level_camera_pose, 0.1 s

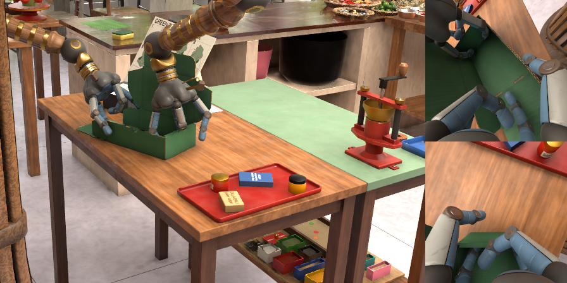R -50 677 1708, 31 92 -22, -94 27 -21, 86, tips 0 -45 178, -26 0 114, -2 61 179, -61 2 179. L -241 675 1847, 63 67 -39, -55 3 -84, 147, tips 0 89 182, -26 0 114, 0 -77 182, -39 4 177. Base. Camera 724, 1 37 93, 100 -4 0
R488669677531592478406527479086t500500500i500500500m500500500r500500500 L440669712563567461445503416147t500500500i500500500m500500500r500500500 B500500500

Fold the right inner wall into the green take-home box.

R488671677535591476407530478076m496489499r498491501 L440670712564566460445502416132t500495501i500500501m500504500r484503503
